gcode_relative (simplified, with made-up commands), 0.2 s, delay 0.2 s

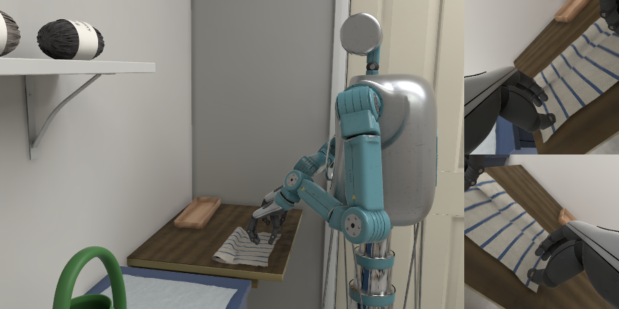R 347 -28 68, 0 1 -100, 99 16 0, 27, tips 15 26 124, 21 68 125, 4 69 125. L 319 153 67, 0 0 -100, -99 -15 0, 26, tips 15 -27 124, 21 -68 125, 4 -68 125. Base. Camera -151 1519 600, 39 -91 -18, -92 -39 1

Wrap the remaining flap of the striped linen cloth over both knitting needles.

T1 G91 G1 X0.0 Y-0.2 Z-0.5 A0.0 B0.0 C0.0 S13.1
T1 M100 (thumb) 0.5 2.5 -1.0
T1 M100 (index) 0.0 -1.8 -0.5
T1 M100 (middle) 0.0 -2.3 -1.1
T2 G91 G1 X0.2 Y-0.3 Z-0.4 A0.0 B0.0 C0.0 S25.3
T2 M100 (thumb) 0.1 1.4 0.1
